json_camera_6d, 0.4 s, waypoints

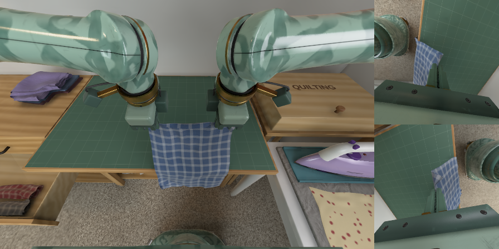R 85 -6 371, 0 45 89, 0 89 -45, 2. L -86 -3 371, 0 46 89, 0 -89 46, 2. Base. Head 0 52. Camera 1284, 0 -62 -78
{"right": {"position": [0.085, -0.006, 0.371], "rotation": [1.000, 0.004, 0.000, -0.004, 0.892, -0.452], "gripper": 0.002}, "left": {"position": [-0.086, -0.003, 0.371], "rotation": [-1.000, -0.003, 0.004, 0.004, -0.887, 0.462], "gripper": 0.002}, "base": [0.000, 0.000, 0.000], "head": [0.002, 0.901]}

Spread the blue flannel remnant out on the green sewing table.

{"right": {"position": [0.085, -0.019, 0.421], "rotation": [1.000, 0.003, -0.001, -0.003, 0.910, -0.414], "gripper": 0.001}, "left": {"position": [-0.085, -0.016, 0.421], "rotation": [-1.000, -0.010, 0.010, 0.013, -0.907, 0.422], "gripper": 0.002}, "base": [0.000, 0.000, 0.000], "head": [0.002, 0.902]}
